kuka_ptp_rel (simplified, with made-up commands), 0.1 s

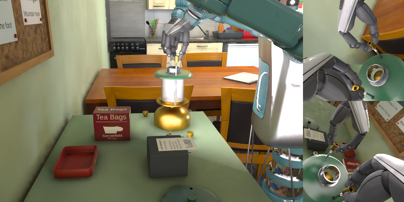R joints 118 41 -92 106 103 -60 7, 487 -82 296, 0 0 -100, 51 86 0, 7, tips 15 35 124, 24 57 125, 7 57 125. L joints 124 28 -93 120 79 -76 75, 446 30 296, 0 0 -100, -94 34 0, 7, tips 16 -36 124, 24 -59 125, 7 -58 125. Torso joints 275. Base. Camera 312 959 441, 23 -92 -32, -97 -24 0

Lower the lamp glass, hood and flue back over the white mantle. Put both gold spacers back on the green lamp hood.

R: PTP_REL {A1 -0.83, A2 0.28, A3 0.08, A4 0.13, A5 -0.03, A6 0.67, A7 -0.74}
R: GRIP(0.0)
L: PTP_REL {A1 -0.52, A2 0.02, A3 -0.36, A4 0.46, A5 -0.83, A6 0.19, A7 0.54}
L: GRIP(0.0)
